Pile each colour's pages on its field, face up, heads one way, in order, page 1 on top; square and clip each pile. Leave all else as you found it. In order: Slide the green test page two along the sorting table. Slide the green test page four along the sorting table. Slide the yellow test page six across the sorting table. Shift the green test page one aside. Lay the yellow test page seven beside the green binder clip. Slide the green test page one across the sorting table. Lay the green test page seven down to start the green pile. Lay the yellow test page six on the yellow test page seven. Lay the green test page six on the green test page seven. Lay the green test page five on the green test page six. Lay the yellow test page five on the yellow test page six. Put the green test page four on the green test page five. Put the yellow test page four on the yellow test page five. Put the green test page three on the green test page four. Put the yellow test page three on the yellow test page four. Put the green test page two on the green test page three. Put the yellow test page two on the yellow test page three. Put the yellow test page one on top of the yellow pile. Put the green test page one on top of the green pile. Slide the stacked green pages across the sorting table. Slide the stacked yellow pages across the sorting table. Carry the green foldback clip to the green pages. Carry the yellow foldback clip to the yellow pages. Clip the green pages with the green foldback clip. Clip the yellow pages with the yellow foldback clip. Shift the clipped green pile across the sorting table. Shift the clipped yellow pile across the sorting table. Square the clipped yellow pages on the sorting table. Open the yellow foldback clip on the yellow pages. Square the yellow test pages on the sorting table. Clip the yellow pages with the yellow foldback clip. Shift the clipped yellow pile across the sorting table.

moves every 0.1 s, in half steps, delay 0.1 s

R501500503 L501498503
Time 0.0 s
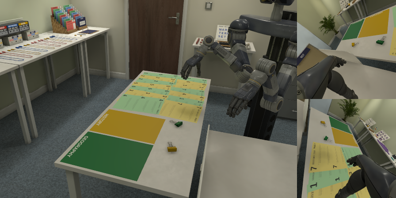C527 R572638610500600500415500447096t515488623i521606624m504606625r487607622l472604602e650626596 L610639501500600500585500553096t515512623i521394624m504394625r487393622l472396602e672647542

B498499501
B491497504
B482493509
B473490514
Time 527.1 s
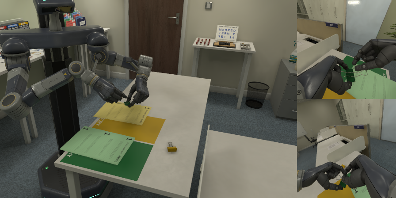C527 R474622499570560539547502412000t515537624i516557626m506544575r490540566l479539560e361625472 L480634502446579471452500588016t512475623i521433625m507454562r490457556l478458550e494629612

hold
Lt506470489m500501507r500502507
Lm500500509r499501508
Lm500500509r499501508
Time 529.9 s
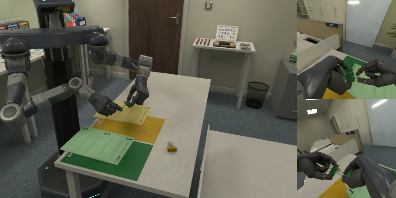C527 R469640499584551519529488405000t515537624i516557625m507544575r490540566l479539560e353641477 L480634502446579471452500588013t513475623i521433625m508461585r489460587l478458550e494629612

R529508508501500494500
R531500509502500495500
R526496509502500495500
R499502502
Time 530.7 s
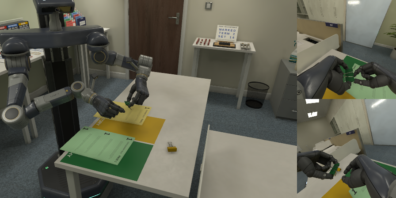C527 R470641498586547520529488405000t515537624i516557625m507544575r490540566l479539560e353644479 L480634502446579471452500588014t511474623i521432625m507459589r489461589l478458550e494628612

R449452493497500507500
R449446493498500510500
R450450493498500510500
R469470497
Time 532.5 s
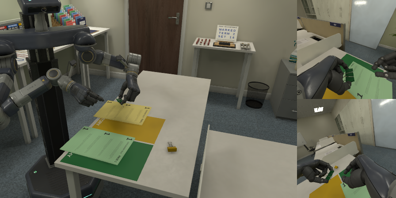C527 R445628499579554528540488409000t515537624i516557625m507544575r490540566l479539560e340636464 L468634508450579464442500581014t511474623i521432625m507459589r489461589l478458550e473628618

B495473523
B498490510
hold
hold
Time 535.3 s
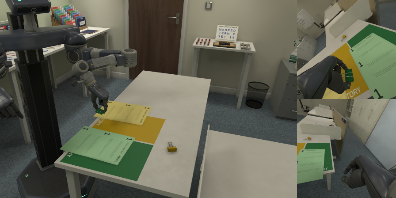C527 R371627456530593522562499422000t515537624i516557625m507544575r490540566l479539560e270617464 L439656521497600502404496526015t508474624i518431625m506457564r490459557l478458551e473603583

L467528511524476486500m500499499r500498499e474480390
L466528513524478486500e464476394
R501498503 L468526512521480487500e462472409
L479516508512486492500e472482444
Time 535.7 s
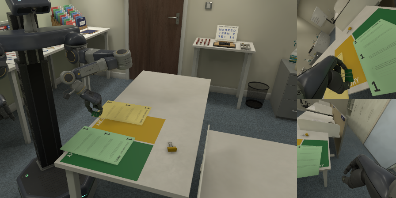C527 R367627453527594522563500422000t515537624i516557625m507544575r490540566l479539560e267616466 L432662524506598520401504509015t507473623i516431625m506456563r490458556l478458551e467597558

hold
Lt504479494i502520494m500499499r500499499
Lt503487497i502513497
Lt504490498i501510498
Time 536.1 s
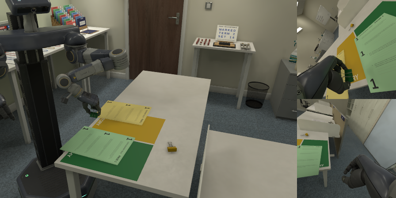C527 R367627453527594521563500422000t515537624i516557625m507544575r490540566l479539560e266616466 L430664525507597524400506505016t507473623i516430625m506455562r490457556l478458550e463595551

hold
Lt503489498
hold
hold
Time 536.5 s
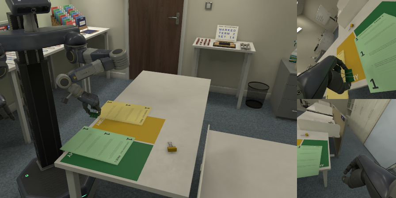C527 R367627453527594522563500422000t515537624i516557625m507544575r490540566l479539560e266616466 L430664525507597523400506505017t509475624i517431625m506455562r490457555l478458550e463595551

hold
hold
R503500503 L501500503
hold
L501500503
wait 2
L501528503499504502500e494486493
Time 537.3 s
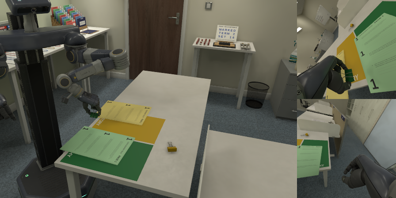C527 R367627453527594522563500422000t515537624i516557625m507544575r490540566l479539560e267616466 L431664525507597523400506505017t509475624i517431625m506455562r490457555l478458550e464595551

L502554501499508502500e487478481
L500554500499506502500t502486497i501511498e486486478
L499542502499504502500t502484496i501513497m500500501e489502484
L501532503500502500500t502481495i501516496
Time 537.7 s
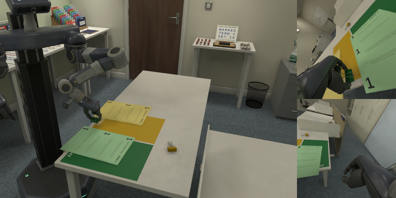C527 R367627453527594521563500422000t515537624i516557625m507544575r490540566l479539560e267616466 L431673525507597523401505509017t509475624i517431625m506455562r490457555l478458550e461592548

L501524503t502484496i501514497
L499514502t502488498i500509498
L499504502t503488498
Lt503486497i501512497
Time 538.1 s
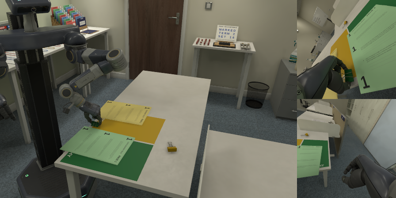C527 R367627453527594521563500422000t515537624i516557625m507544575r490540566l479539560e267616466 L431678525507597523401505510017t508474624i517431625m506455563r490457555l478458550e461595546

R501498503 Lt503482496i502515497
Lt502486497i501512498
Lt501495499i500504499
Lt500501500i499499500
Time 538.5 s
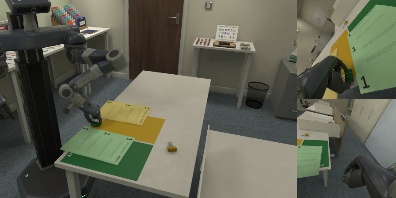C527 R367627453527594522563500422000t515537624i516557625m507544575r490540566l479539560e267616466 L431678525507597523401505510017t508474624i517431625m506455563r490457555l478458550e461595546

Lt500502500i500498500
Lt500503500i500496500
Lt500504500i500496500
Lt504515500i500486500m500501505r500502504l500501503
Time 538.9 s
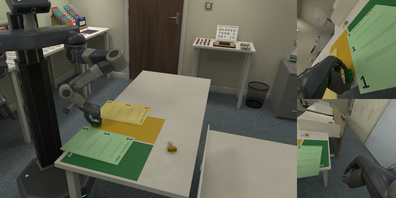C527 R367627453527594522563500422000t515537624i516557625m507544575r490540566l479539560e267616466 L431679525507597523401505510021t508477624i516428625m506455563r490457555l478458550e461595546

Lt505514500i499487500m500500506r500501503
Lt505509500i499492500m500500506r500502507l501502506
Lt504503500m500500506r500501504l500501503
Lm500501505
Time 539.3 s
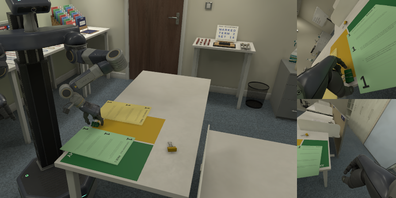C527 R367627453527594522563500422000t515537624i516557625m507544575r490540566l479539560e267616466 L431679525507597523401505510041t512491624i515415625m506455569r490458559l478460554e461595546

Lt502500500m500501504r500500502l500500502
hold
Lr500500502
Lr500500502l500500502
hold
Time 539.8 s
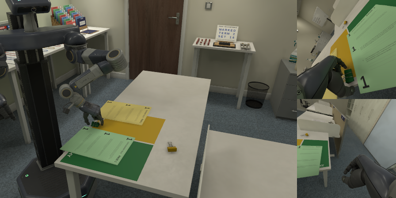C527 R367627453527594522563500422000t515537624i516557625m507544575r490540566l479539560e267616466 L431679525507597523401505510040t515491624i515416625m506456574r490459565l478460558e461595546

Lr500500502
Ll501500501
L499498502
L499490502
L501478503e500480504
L501460503e493448501
L499444502e491434505
